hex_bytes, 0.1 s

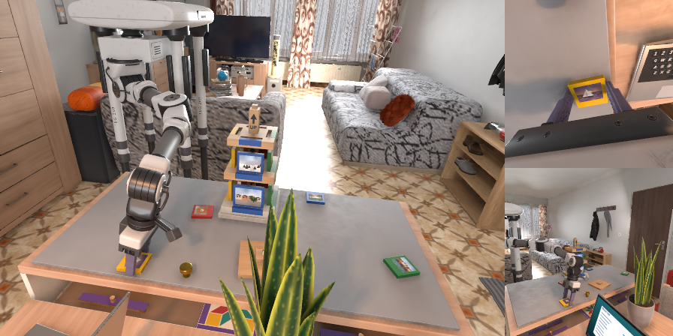R -262 545 553, -23 97 3, -15 0 -99, 59. Base. Camera 568, 1 46 89, 100 -3 0

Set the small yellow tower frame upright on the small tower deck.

800800800800800800D2E800800800
